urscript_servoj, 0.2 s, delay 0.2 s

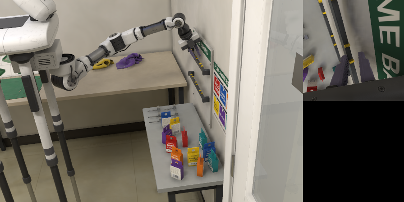R joints -44 102 77 63 -86 -84 71, 941 132 425, 42 0 -91, 91 -2 42, 20. Torso joints 677. Base. Camera 505 -1521 1093, 9 87 -48, 99 -14 -7
servoj([-0.7746, 1.7746, 1.3362, 1.0985, -1.5062, -1.4629, 1.2428])
rq_move(208)
set_torso([0.677])
set_base([0.000, 0.000, 0.0000])

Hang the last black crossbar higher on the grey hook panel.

servoj([-0.7940, 1.7968, 1.3098, 1.1253, -1.5178, -1.4921, 1.2312])
rq_move(209)
set_base([0.000, 0.000, -0.0002])
